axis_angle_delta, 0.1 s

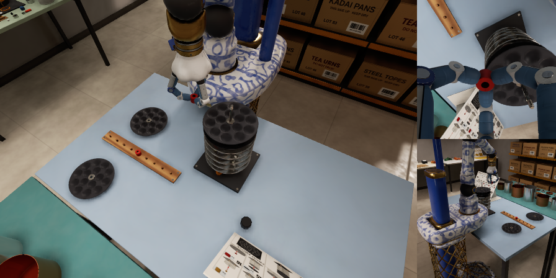R 382 112 1097, 0 -1 -100, -55 83 -1, 15, tips 0 -17 132, 12 7 133, -14 7 132. Base. Camera 721 378 1515, -48 -32 -82, -52 85 -3

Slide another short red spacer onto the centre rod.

position: -1.6 5.1 1.5; rotation: 0.06 0.08 1.00 5.0; gripper: 0.1; thumb: 0.0 0.5 -0.3; index: -0.8 -0.4 -0.5; middle: 0.7 -0.4 -0.4
base: 0.0 0.0 0.0
